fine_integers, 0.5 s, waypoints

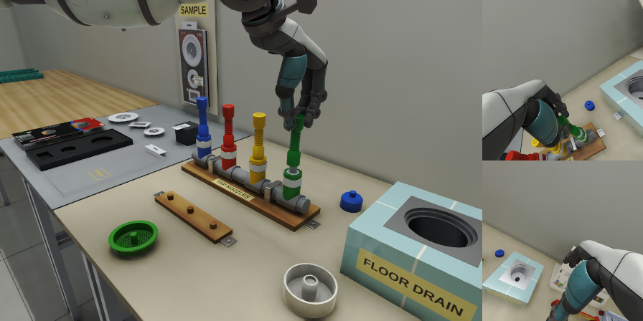R 694 0 355, 0 0 -100, 100 0 0, 119, tips 21 -14 152, 30 130 154, 6 130 155. L 727 372 205, 0 1 -100, -99 -11 0, 15, tips 22 -41 152, 34 -76 154, 8 -76 153. Base. Camera 311 22 379, 57 69 -43, 77 -64 0
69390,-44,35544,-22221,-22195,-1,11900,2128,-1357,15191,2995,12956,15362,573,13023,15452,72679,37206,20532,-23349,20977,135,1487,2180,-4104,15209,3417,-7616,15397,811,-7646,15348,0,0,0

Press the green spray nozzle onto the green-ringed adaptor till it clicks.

69395,-30,35547,-22225,-22192,-6,11900,2125,-1353,15192,2996,12954,15362,572,13023,15453,72681,37190,19596,-23354,20980,123,12,2456,-6422,14359,3173,-6271,14920,808,-6542,14845,7,-2,2
